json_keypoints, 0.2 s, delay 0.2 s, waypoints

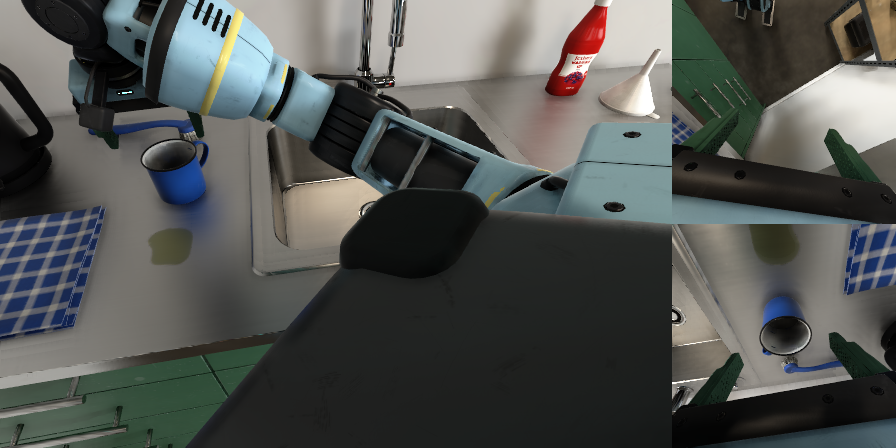R 626 -297 308, 26 -21 -94, 65 76 1, 110. L 417 345 441, 0 0 -100, 0 100 0, 110. Camera 143 -66 608, 39 -56 -73, -82 -57 0
{"right": {"points": [594.4, -271.3, 421.1, 584.1, -346.7, 307.8, 668.0, -247.4, 308.6]}, "left": {"points": [416.7, 344.6, 560.9, 416.7, 409.6, 440.9, 416.7, 279.6, 440.9]}}

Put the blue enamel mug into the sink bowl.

{"right": {"points": [600.0, -274.8, 396.0, 590.9, -349.8, 282.4, 674.0, -250.0, 284.1]}, "left": {"points": [416.6, 344.5, 560.8, 416.6, 409.5, 440.8, 416.6, 279.5, 440.8]}}
